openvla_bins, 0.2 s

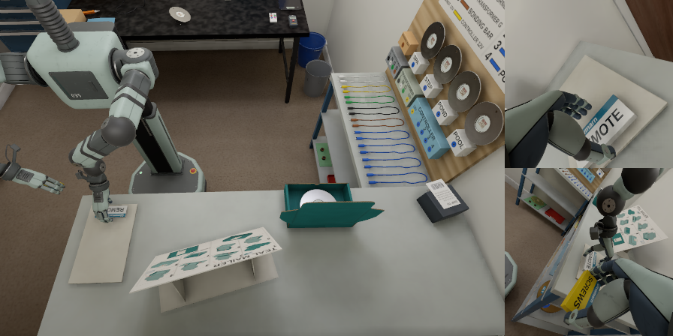R -762 63 989, 3 42 91, 96 24 -14, 65, tips 12 4 105, 18 81 106, 3 82 105, -10 82 102. L -575 170 1034, 0 51 86, -3 -86 51, 65, tips 13 -1 104, 18 -78 105, 3 -78 105, -10 -79 102. Base. Camera 1874, 0 -50 -86

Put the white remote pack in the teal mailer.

128 128 128 128 128 128 160 128 128 128 128 128 128 128 128 128 128 128 128 128 133 136 128 128 128 206 128 128 128 128 128 128 128 128 128 128 128 128 128 128 128
